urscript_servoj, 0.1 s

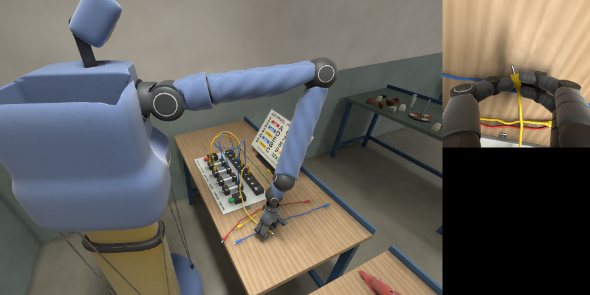R joints -9 102 -101 122 20 -18 -43, -56 -658 859, -1 0 -100, -56 83 1, 8, tips 0 -15 157, 15 13 160, -15 18 158. Torso joints 922. Base. Camera -723 -418 1847, 82 -2 -57, -4 -100 -2
servoj([-0.1542, 1.7756, -1.7605, 2.1226, 0.3521, -0.3219, -0.7532])
rq_move(242)
set_thumb([0.000, -0.015, 0.157])
set_index([0.015, 0.013, 0.160])
set_middle([-0.015, 0.018, 0.158])
set_torso([0.922])
set_base([0.000, 0.000, 0.0000])

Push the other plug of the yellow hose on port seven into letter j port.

servoj([-0.1561, 1.7838, -1.7621, 2.1288, 0.3556, -0.3189, -0.7554])
rq_move(255)
set_thumb([0.000, -0.008, 0.154])
set_index([0.015, 0.004, 0.156])
set_middle([-0.015, 0.014, 0.157])
set_base([0.000, 0.000, 0.0002])
